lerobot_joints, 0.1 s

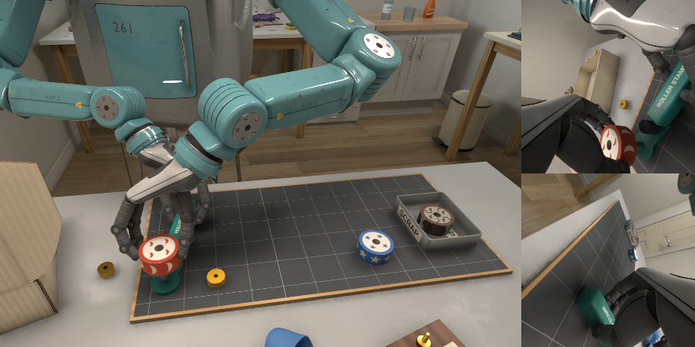R joints 58 6 -87 93 32 -49 -10, 405 144 31, 44 4 -90, -8 100 1, 21, tips 13 28 124, 21 64 125, 3 65 124. L joints 54 45 -59 99 72 -51 -51, 525 154 83, 39 3 -92, -8 100 0, 47, tips 15 -15 124, 24 -76 126, 6 -77 126. Torso joints 317. Base. Camera 837 342 451, -81 -11 -58, -14 99 1
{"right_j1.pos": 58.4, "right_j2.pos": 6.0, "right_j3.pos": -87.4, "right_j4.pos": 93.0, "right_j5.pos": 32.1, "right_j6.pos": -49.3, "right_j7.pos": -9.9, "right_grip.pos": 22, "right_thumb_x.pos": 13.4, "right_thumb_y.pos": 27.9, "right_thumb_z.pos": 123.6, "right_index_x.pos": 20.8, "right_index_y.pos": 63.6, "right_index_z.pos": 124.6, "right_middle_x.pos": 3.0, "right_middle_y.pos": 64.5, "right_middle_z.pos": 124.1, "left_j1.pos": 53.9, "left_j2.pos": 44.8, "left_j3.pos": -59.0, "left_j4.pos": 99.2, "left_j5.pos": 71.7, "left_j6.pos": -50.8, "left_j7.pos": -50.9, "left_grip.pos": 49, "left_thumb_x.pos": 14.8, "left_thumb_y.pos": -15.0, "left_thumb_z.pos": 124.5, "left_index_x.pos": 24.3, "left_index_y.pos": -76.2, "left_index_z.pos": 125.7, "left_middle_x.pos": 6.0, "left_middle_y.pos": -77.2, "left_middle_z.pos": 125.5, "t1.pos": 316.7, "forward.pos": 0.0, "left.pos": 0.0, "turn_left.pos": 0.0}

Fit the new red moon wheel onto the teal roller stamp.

{"right_j1.pos": 57.9, "right_j2.pos": 5.9, "right_j3.pos": -88.2, "right_j4.pos": 91.0, "right_j5.pos": 32.8, "right_j6.pos": -48.2, "right_j7.pos": -10.8, "right_grip.pos": 7, "right_thumb_x.pos": 21.3, "right_thumb_y.pos": 70.7, "right_thumb_z.pos": 101.2, "right_index_x.pos": 20.1, "right_index_y.pos": 35.0, "right_index_z.pos": 111.1, "right_middle_x.pos": 4.2, "right_middle_y.pos": 50.6, "right_middle_z.pos": 118.3, "left_j1.pos": 53.9, "left_j2.pos": 44.6, "left_j3.pos": -59.0, "left_j4.pos": 98.7, "left_j5.pos": 72.0, "left_j6.pos": -50.6, "left_j7.pos": -51.4, "left_grip.pos": 34, "left_thumb_x.pos": 15.3, "left_thumb_y.pos": -32.0, "left_thumb_z.pos": 121.3, "left_index_x.pos": 23.6, "left_index_y.pos": -68.5, "left_index_z.pos": 124.7, "left_middle_x.pos": 6.3, "left_middle_y.pos": -68.3, "left_middle_z.pos": 123.5, "t1.pos": 316.0, "forward.pos": 0.0, "left.pos": 0.0, "turn_left.pos": 0.0}
